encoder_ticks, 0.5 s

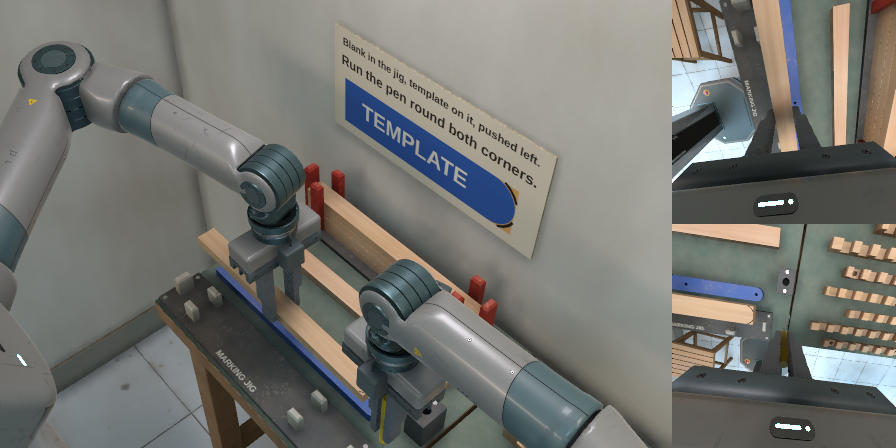R joints 95 26 -88 119 -83 91 -87, 481 -58 935, -3 0 -100, 0 -100 0, 12. L joints 102 45 -100 121 96 -84 -15, 512 201 918, -1 0 -100, 100 0 -1, 33. Torso joints 633. Base. Camera 86 -416 1861, 46 52 -72, 75 -66 -1
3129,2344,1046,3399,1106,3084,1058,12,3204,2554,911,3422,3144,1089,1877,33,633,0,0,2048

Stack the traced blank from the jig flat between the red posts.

3129,2344,1046,3400,1107,3084,1059,0,3202,2456,933,3113,3172,1047,1671,22,633,0,0,2048
